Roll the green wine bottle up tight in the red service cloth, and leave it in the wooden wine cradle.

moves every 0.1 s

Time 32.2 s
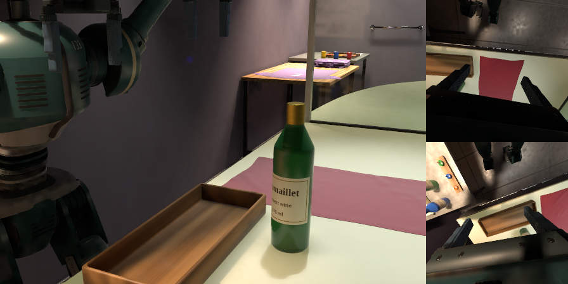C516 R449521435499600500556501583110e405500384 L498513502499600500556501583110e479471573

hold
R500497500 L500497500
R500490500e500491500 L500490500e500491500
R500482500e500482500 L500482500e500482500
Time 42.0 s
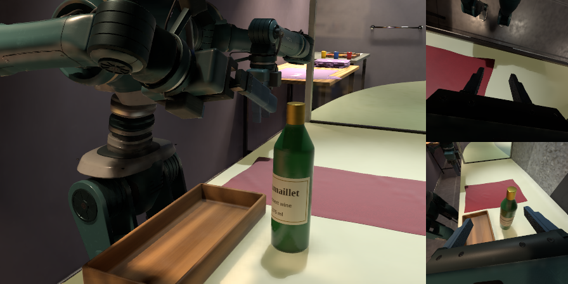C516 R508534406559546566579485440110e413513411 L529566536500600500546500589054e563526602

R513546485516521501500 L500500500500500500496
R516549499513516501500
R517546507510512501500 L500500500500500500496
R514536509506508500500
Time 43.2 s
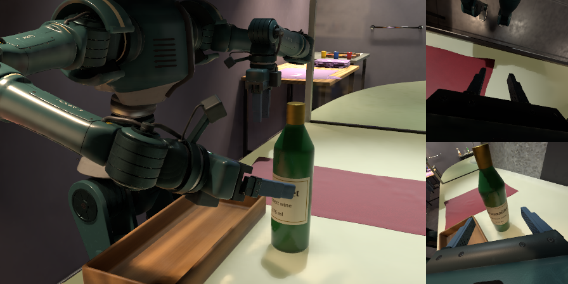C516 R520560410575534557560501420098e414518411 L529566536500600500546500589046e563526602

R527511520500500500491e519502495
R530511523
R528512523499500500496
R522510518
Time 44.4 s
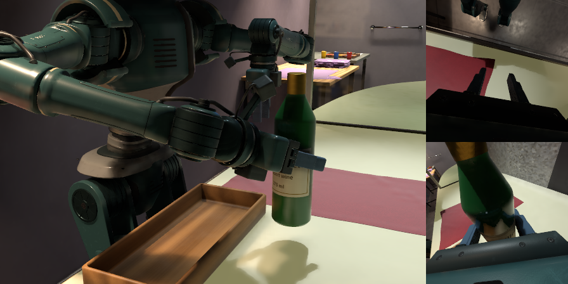C516 R535553423574534557561500421062e424518408 L529566536500600500546500589046e563526602

R499475500
R500487500
hold
R500498500
hold
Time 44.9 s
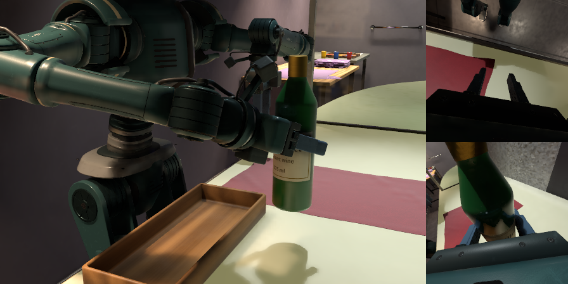C516 R535549422574535557561500421062e423516408 L529566536500600500546500589046e563526602

hold
hold
R501501508496499503500
R503504517491497508500
R505506528486495512500e513486498 Le500500500
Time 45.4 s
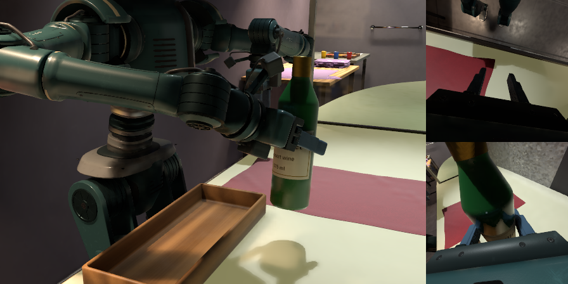C516 R536551427569546556563498423062e424515408 L529566536500600500546500589046e563526602

R506508533482495515500
R506508536479494517500
R505509536479494517500
R506508534480495517500
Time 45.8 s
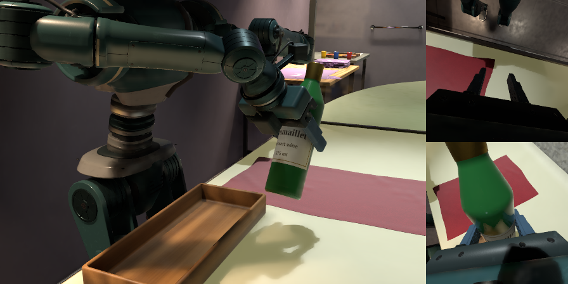C516 R539556443549576542572492431062e436507408 L529566536500600500546500589046e563526602

R506507534480495517500
R505506534479494517500e554468514
R505506534479494517500e559467522
R505506534479494517500e561471529
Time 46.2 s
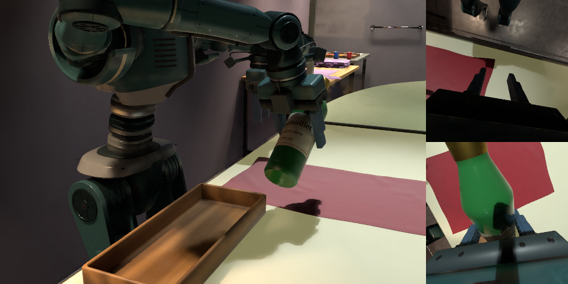C516 R541560457523596517580491440062e459494413 L529566536500600500546500589046e563526602

R505506534480494517500e561474537
R505509534480494517500e561481544
R505514534480494517500e560491550
R504522531482495515500e553502549
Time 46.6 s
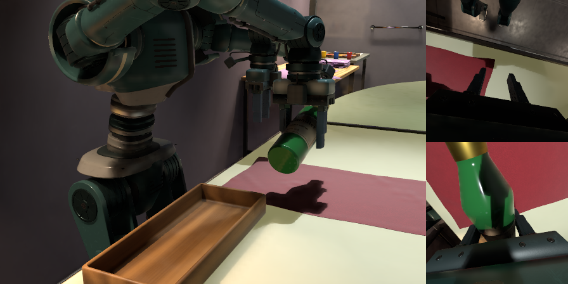C516 R543566471497599488586496450062e485486432 L529566536500600500546500589046e563526602

R504529527485496512500e544511545
R503533521489497509500e534517538
R503532517492497506500
R502525511495498504500
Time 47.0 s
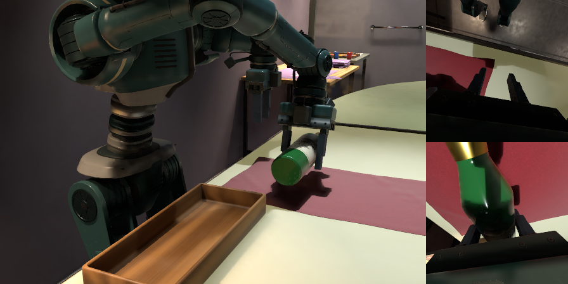C516 R545580480486595472589500454062e501493449 L529566536500600500546500589046e563526602

R501517508497499503500
R500507504498499501500
R500500502
R500498501500500500500
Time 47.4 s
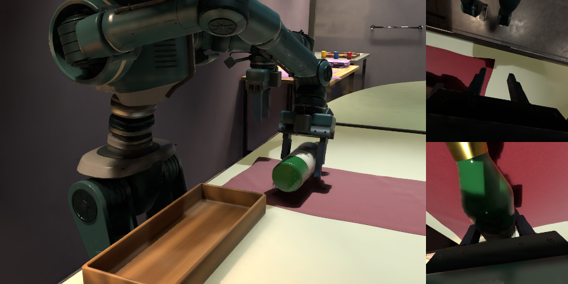C516 R545584481485594469589500455062e504496453 L529566536500600500546500589046e563526602

hold
hold
R500500500
R500502500
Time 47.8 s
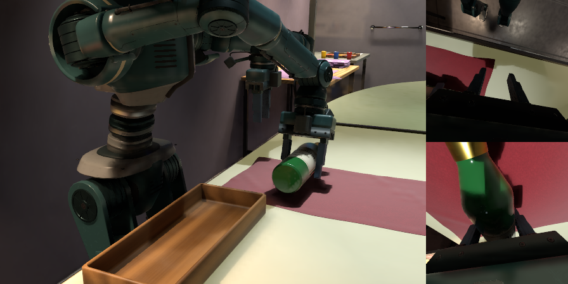C516 R545584481484594470589500455062e504497453 L529566536500600500546500589046e563526602

R500504500
R500503500
R500503500
R500503501
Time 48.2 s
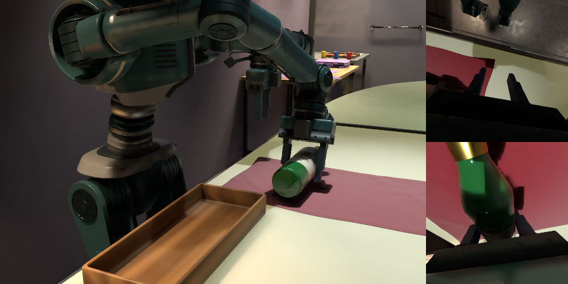C516 R545587481484594470589500455062e505498453 L529566536500600500546500589046e563526602

R499503501
R500502500
R500502500
R500502501
